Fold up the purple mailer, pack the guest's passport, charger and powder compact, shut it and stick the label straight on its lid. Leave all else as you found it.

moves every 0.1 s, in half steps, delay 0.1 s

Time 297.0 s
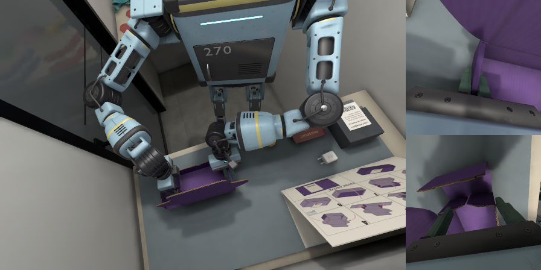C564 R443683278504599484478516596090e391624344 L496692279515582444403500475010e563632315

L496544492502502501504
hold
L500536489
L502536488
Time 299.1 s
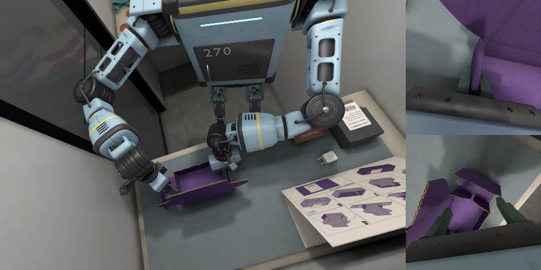C564 R438669273506599486418512556093e389616343 L496694279512584447403499477014e564633315

R497504484499464504500
R495504483499464504500
R495504483499464504500
R495504483499466504500
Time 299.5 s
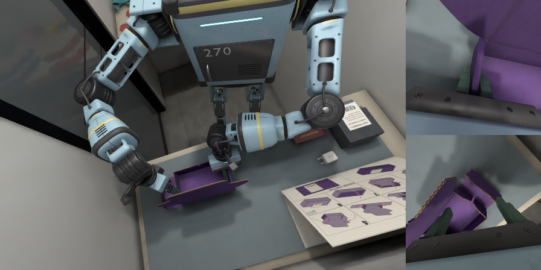C564 R437669271506599487406510531093e391616341 L496694279512584447403499477014e564633315

R497504484499466504500e505492493
R497502484499464504500e505490493
R495502483499464502500e506494496
R495504483499464502500
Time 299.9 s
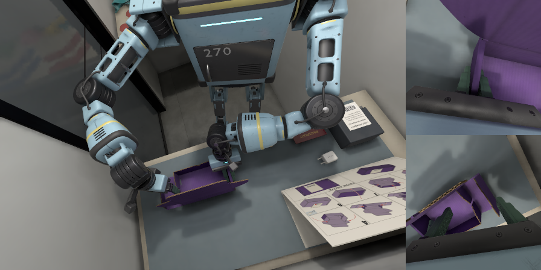C564 R437669269507599487401508508093e391615340 L496694279512584447403499477014e564633314

R495504483497464503500
R497504484497464503500
R496502486499468504500
R498502489499480502500
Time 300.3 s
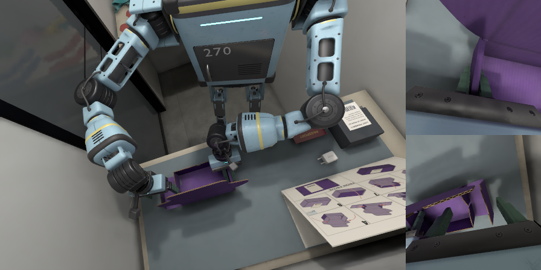C564 R436669266508599487402506481093e393614339 L496694279512584447403499477014e564633315

hold
hold
hold
R498540495502500501497
R496576494
